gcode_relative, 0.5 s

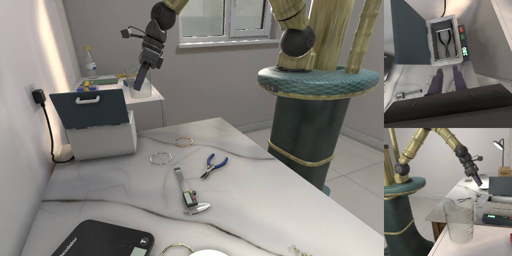R 645 -111 975, 45 -8 -89, -19 -98 -1, 24. Camera 779 563 1132, -40 -81 -43, -89 45 -3

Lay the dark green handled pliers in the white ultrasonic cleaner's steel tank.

G91 G1 X-20.0 Y0.6 Z5.9 A0.0 B0.0 C-0.1 S24.3
